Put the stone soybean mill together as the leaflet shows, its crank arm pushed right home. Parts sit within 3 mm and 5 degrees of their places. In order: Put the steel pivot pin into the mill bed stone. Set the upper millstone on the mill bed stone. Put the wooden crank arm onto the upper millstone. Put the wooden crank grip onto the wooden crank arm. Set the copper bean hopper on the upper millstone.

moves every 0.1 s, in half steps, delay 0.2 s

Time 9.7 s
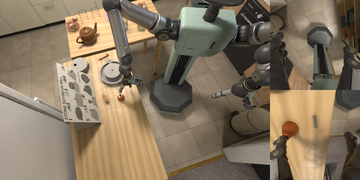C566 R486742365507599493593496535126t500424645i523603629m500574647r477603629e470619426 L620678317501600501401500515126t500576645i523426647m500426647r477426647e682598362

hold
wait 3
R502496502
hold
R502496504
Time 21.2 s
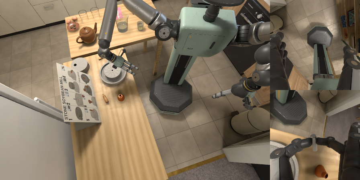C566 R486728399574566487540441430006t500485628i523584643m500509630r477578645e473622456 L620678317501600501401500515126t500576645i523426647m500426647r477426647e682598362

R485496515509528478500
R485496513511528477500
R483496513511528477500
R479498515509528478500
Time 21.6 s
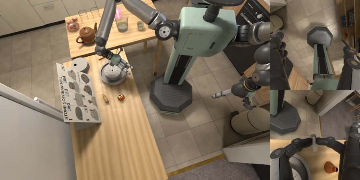C566 R482727402581552474511443419006t500485628i523584643m500509630r477578645e472628462 L620678317501600501401500515126t500576645i523426647m500426647r477426647e682598362

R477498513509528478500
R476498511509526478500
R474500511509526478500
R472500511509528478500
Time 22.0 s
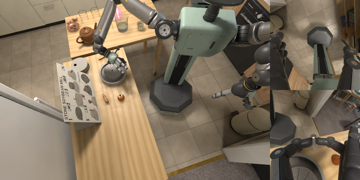C566 R476726404582540460484449415006t500485628i523584643m500509630r477578645e471637469 L620678318501600501401500515126t500576645i523426647m500426647r477426647e682598362

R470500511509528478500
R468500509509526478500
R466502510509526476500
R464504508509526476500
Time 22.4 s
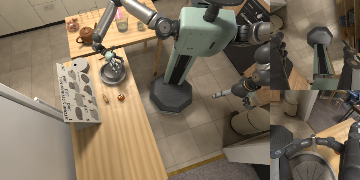C566 R469726405579529446458461418006t500485628i523584643m500509630r477578645e472647476 L620678318501600501401500515126t500576645i523426647m500426647r477426647e682598362

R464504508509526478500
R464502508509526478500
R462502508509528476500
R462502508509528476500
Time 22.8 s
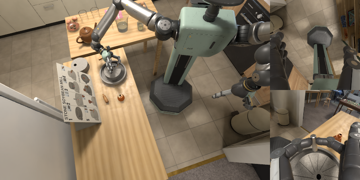C566 R460727406571520432437476426006t500485628i523584643m500509630r477578645e474658482 L620678317501600501401500515126t500576645i523426647m500426647r477426647e682598362

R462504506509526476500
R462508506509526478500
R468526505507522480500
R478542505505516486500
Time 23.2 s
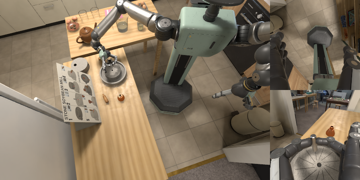C566 R451729407559513420420494440006t500485628i523584643m500509630r477578645e477669486 L620678317501600501401500515126t500576645i523426647m500426647r477426647e682598362

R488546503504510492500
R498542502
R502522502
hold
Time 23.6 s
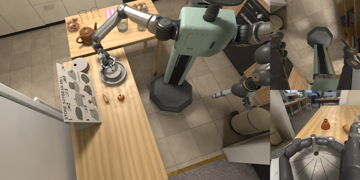C566 R448738407555511417417500445006t500485628i523584643m500509630r477578645e477677485 L620678317501600501401500515126t500576645i523426647m500426647r477426647e682598362

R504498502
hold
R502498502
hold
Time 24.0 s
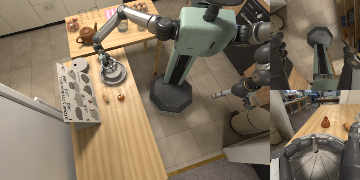C566 R449739407555512417417500445006t500485628i523584643m500509630r477578645e476677484 L620678317501600501401500515126t500576645i523426647m500426647r477426647e682598362

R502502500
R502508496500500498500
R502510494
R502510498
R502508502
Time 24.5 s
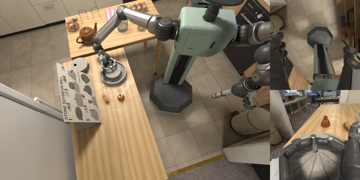C566 R448741406555511417417501445006t500485628i523584643m500509630r477578645e476679483 L620678317501600501401500515126t500576645i523426647m500426647r477426647e682598362

R502508502504500504500
R504508502508500506500
R504510502510500506500
R502510502508500504500
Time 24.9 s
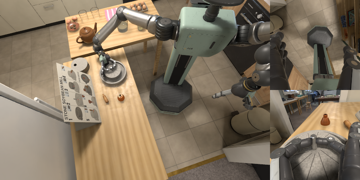C566 R448743406555515418417500444006t500485628i523584643m500509630r477579644e475678483 L620678317501600501401500515126t500576645i523426647m500426647r477426647e682598362

R502508500508500504500
R504506502506500504500
hold
hold
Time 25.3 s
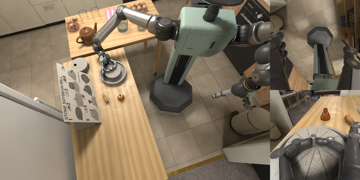C566 R448746406554522419417501444006t500485628i523584643m500509630r477580644e475677483 L620678317501600501401500515126t500576645i523426647m500426647r477426647e682598362

hold
Rt500502499i500502499m500496499r500499501
Rt500500499i500501500m500499500r500500501
Rt500499500m500501500r500499500
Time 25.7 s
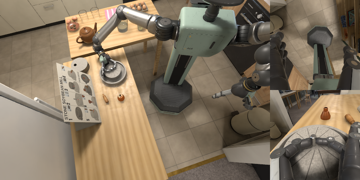C566 R448746406554522419417501444006t500485628i523584643m500509631r477581643e475677483 L620678317501600501401500515126t500576645i523426647m500426647r477426647e682598362

Rt500499500r500499500
Rt500499500i500499500m500501499r500499500
Rt500498500i500501500m500501499
R502498500t500494500i500503498m500507499r500504498
